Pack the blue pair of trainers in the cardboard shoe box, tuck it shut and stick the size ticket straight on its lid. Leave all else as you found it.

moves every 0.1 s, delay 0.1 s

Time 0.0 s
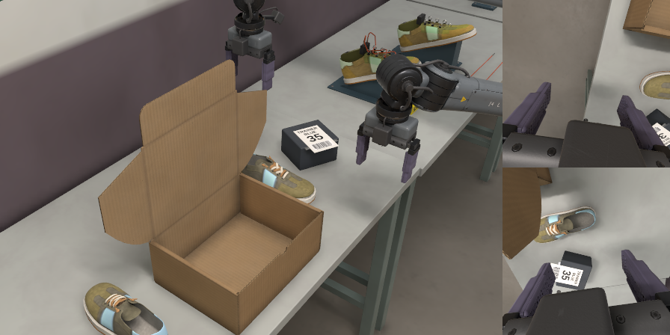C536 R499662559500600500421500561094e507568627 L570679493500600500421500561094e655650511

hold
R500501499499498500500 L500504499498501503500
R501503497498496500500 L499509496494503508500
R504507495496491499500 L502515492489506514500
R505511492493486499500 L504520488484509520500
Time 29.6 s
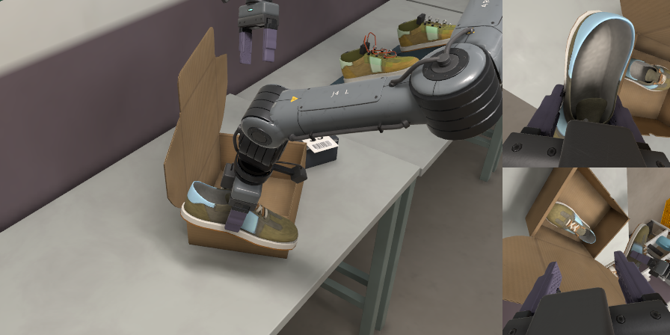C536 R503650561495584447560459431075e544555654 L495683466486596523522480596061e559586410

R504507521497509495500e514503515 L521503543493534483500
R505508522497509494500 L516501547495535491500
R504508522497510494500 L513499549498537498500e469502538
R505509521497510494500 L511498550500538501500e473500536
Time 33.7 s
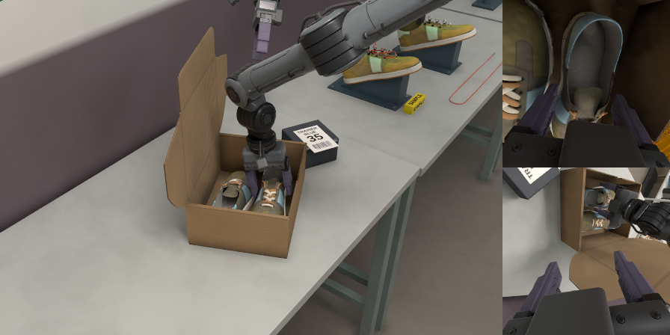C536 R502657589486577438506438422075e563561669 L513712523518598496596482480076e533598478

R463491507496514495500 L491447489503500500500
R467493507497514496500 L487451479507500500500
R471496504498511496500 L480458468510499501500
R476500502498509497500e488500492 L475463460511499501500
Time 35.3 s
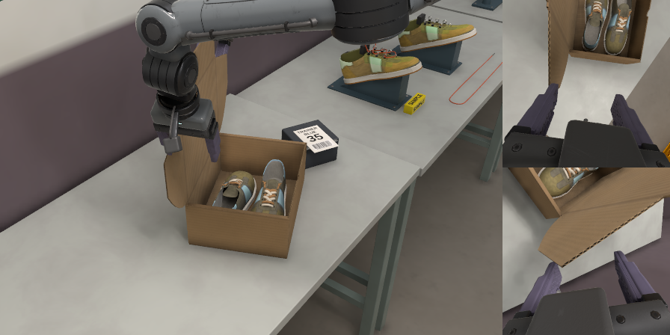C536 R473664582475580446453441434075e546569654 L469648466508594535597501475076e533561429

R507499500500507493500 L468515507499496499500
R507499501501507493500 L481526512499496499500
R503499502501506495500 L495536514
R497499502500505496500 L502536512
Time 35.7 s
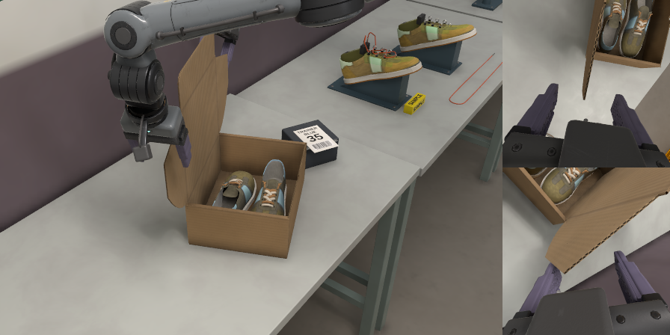C536 R475663583477583449441447439075e546568654 L460658470507594534598500480076e525567448

R490499503500503497500 L502527509
R488499503500502498500 L500515506499500501500
L500506502
hold
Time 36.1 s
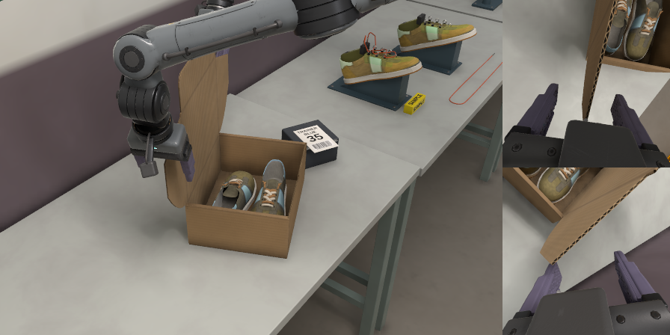C536 R472663584478584450437449442075e544568652 L460666473507594533598500480076e525572451

hold
hold
R500500500500500500460 L500500500500500500460
R500500500500500500460 L500500500500500500460
R500500500500500500460 L500500500500500500460
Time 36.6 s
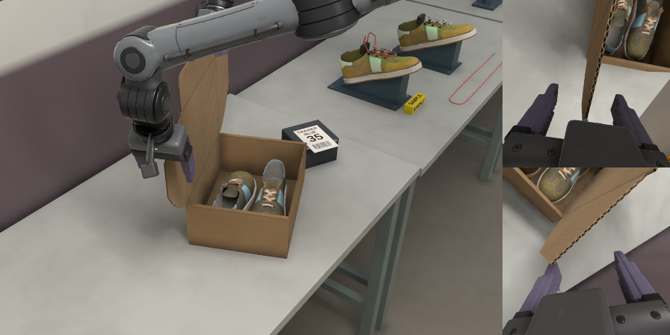C536 R472663584478584450437449442075e544568652 L460666473507594533598500480076e525572450

R500500500500500500460
R500500500500500500460 L500500500500500500460
R500500500500500500460 L500500500500500500460
L500500500500500500470
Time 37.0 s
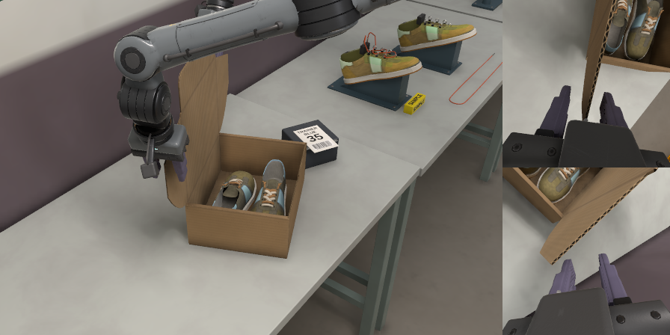C536 R472663584478584450437449442021e544568652 L460666473507594533598500480029e525572450

hold
hold
hold
R503500499 L502500500500498500500
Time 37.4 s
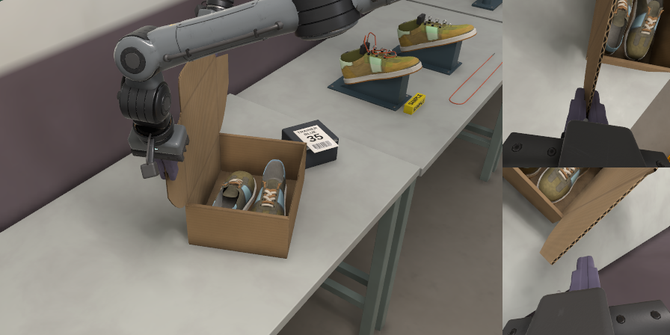C536 R472663584478584450437449442000e544568652 L460666473507594533598500480007e525572450

R510500498500501498500 L504500500500496500500
R520500497500502496500 L508501499501491500500
R531500495500503493500e509495510 L513500499501483500500
R535500492499503492500 L519500500500475499500
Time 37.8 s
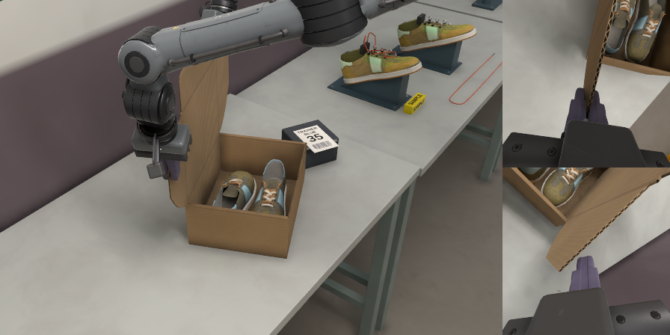C536 R478663583481585450434451443000e547567655 L462666472503594534600500490007e531573437

R532500490499503493500 L522500502500470499500
R529500487499503494500 L524500505501467500500
R526500483498503494500 L525500508501465500500e532508465
R523500478498503495500 L523499512501464500500
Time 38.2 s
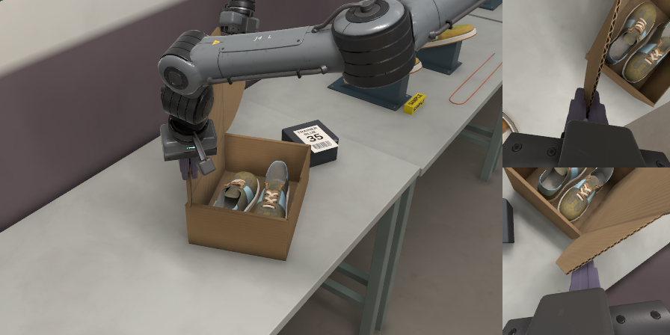C536 R492663578487586450426458447000e550568658 L473666474487594531594501535007e545577419

R519500476498503495500 L521499516501464499500
R516500473498504495500 L519499519501464499500
R512500471498504496500 L516499521501464500500
R511501469498504496500e490505488 L515501522502464502500
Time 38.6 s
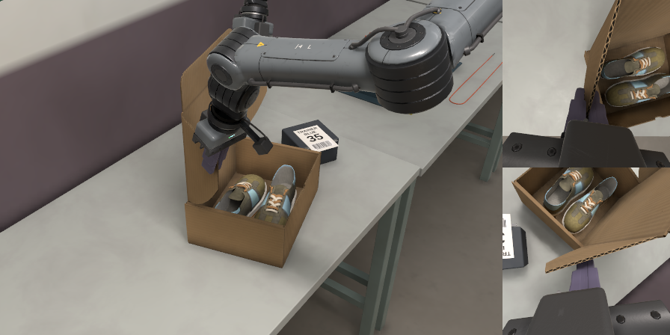C536 R500663568490585449420462453000e548570655 L482666481473594520562501579007e551582416

R510504468498504496500e488506485 L516503523502463504500
R512508471498505495500 L517507519503469508500
R516512477499506495500 L518511512505481512500
R518515484499506495500 L519514504504491513500e523509485
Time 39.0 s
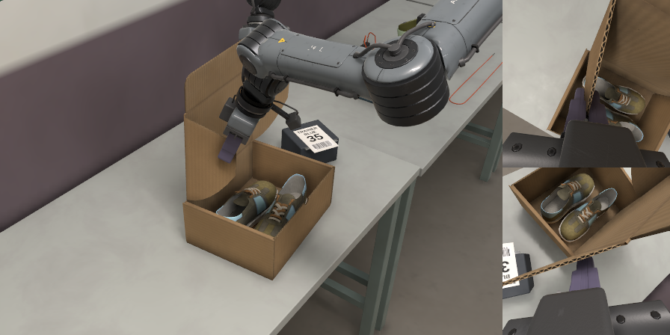C536 R504665556492585448415467460000e544574650 L488668490457590508518500598008e554589417

R518517490500504495500 L518515499503498513500e524503483
R516518495501503496500 L515514498502501512500
R514517496501502497500 L514514498501502510500
R513517498501502497500 L512514498499502509500
